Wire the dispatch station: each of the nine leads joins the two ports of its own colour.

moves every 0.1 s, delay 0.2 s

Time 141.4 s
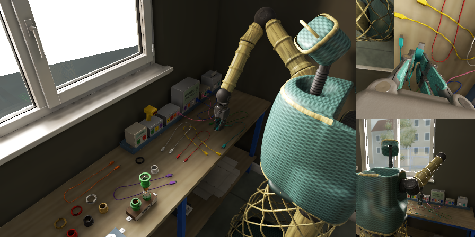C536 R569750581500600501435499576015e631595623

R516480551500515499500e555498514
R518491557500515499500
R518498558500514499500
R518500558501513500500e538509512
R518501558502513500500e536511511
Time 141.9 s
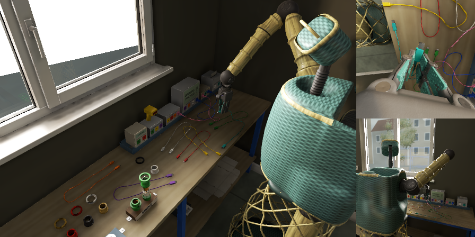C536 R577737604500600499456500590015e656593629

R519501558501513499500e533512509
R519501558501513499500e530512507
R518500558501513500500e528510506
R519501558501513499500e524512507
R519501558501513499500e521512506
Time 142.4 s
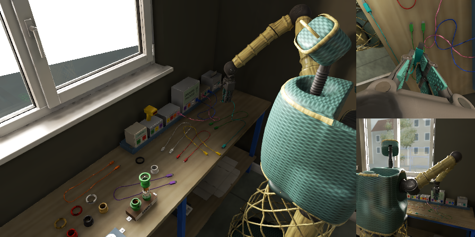C536 R588737638500600499482501598015e680601636

R519501559501513499500e518513506
R518500558501513500500e516514506
R518501558501514500500e513514506
R518501558501514500500e509514506
R518500558501513499500e506514506
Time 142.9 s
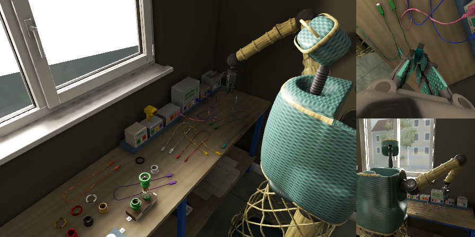C536 R599737670500600499507501600015e691609639

R518500558501513499500e503514506
R519500557501513499500e500515507
R518500557501513500500e497515507
R518500557502513500500e494516508
R516505556502513499500e489520510
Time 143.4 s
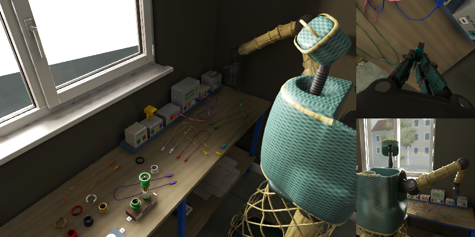C536 R609737701500600499531501595015e692617643

R513515554501513499500
R507530545501513500500
R500545531501511500500
R493551519502509500500
R489549512502507500500
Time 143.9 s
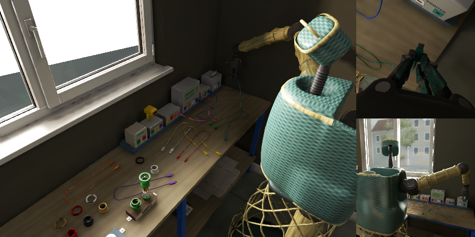C536 R616747729500600499553501585015e682632650

R484538510501505500500
R480524512501503500500e472527505
R480513512e478522503
R484505510
R489501507
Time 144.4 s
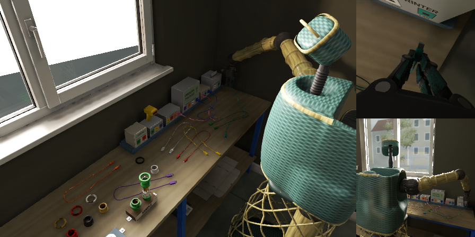C536 R609767737500600499562500579015e666647653

R493499504
R496498501
hold
hold
hold
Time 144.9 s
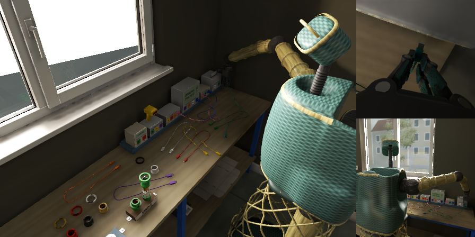C536 R604768740500600500561500579015e662650653

hold
hold
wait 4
R493498499
R488497499
R488498501
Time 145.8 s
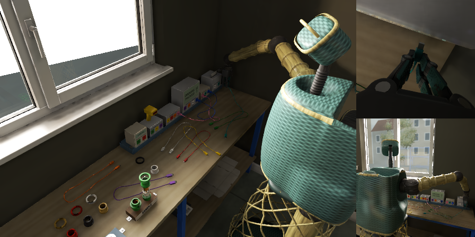C536 R604768740500600500561500579015e662650653

R491498502
R493499503
R494499504
R494499504
hold
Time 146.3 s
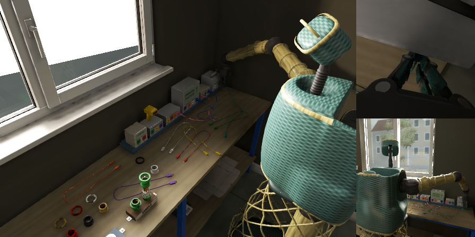C536 R600767741500600500561500579015e658652653

hold
hold
R496498502
R493498504
R491498505
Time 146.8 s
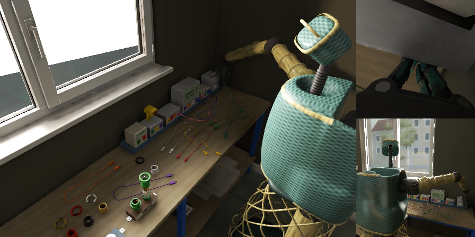C536 R598767742501600499562500579015e656653653

R489498506
R491498506
R491498505
R490498505
hold
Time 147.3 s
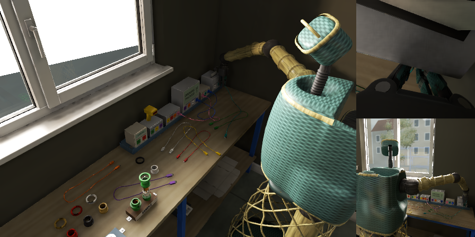C536 R597767743501600498562500579015e653656653

hold
R495499501502500502500
R499499498
R500498498
R500498498
hold
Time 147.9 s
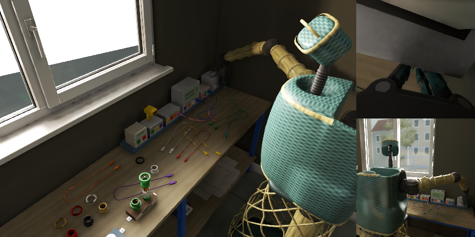C536 R597767743501600500562500578015e654654653

hold
R500498498500500500515
R500498498
hold
R498499498
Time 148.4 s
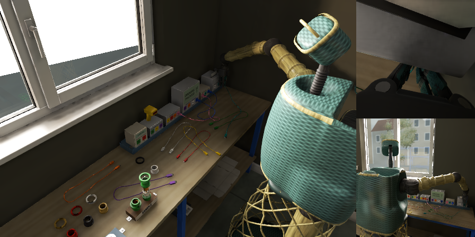C536 R598767743501600500562500578027e655653653

R499497498
R502493497
R506487494500499500500
R509480489e520480499
R508479479500495500500
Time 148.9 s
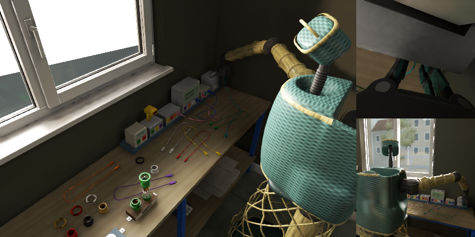C536 R598765742500600500562500578030e658650653

R505484465500488500500
R499490452500483500500
R495496444499479500500
R493499440499477500500e520477494
R493500439499476500500e517479494
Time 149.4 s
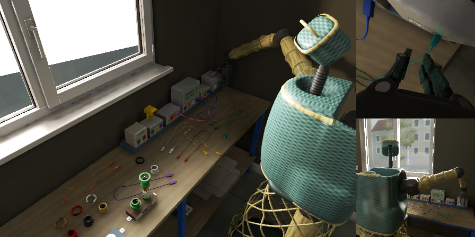C536 R600758724500600501545499589030e671633650

R493501440499476500500e514482494
R492500440499476500500e510485495
R492501439499476499500e507486495
R492500439499476499500e503486495
R493501439499477500500e501487495
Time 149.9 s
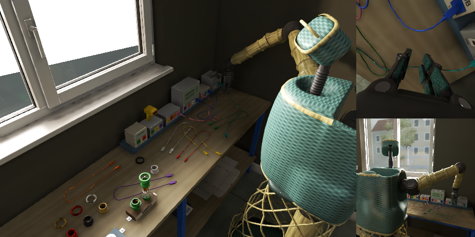C536 R596758692500600501502499600030e678623647

R492501440499477500500e498488495
R492501440499476500500e494489495
R492500440499476500500e491489495
R493500440499477500500e488490496
R493500440499477500500e485491496
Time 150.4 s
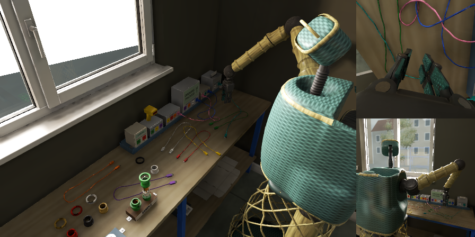C536 R593759663500600501463499593030e676617644

R492501440499476500500e480491495
R492501440499476500500e477492495
R493503441499477500500e471493494
R493506442499477500500e466496494
R494511447500479500500e465503496
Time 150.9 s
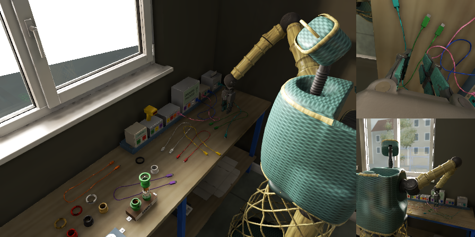C536 R588760627500600501423500564030e663610641

R495516455499483500500e464507497
R496518466499487500500e467509498
R497517476499490500500e474511499
R498513484499494501500
R499507491500497501500
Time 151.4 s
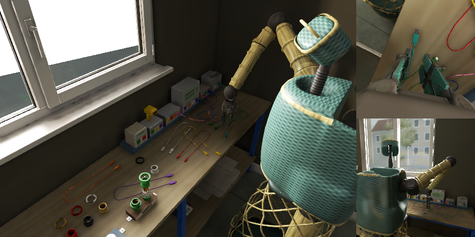C536 R585766604500600501407500538030e647612639

R500503496500499500500
hold
hold
hold
hold
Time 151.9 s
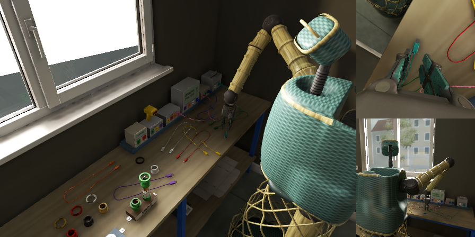C536 R584770599500600500405500532030e641614639

hold
R500500501
hold
hold
hold
R501510498500499500500
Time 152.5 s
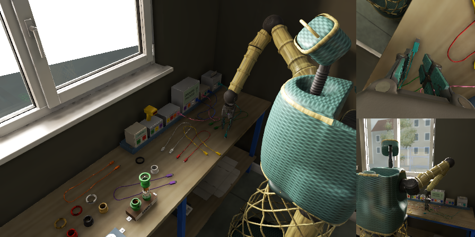C536 R585770600500600500405500532030e642614639

R501520497
R501526498500499500500e488522506
R501525499e490523506
R502521498e492519505
R501516499e494515503
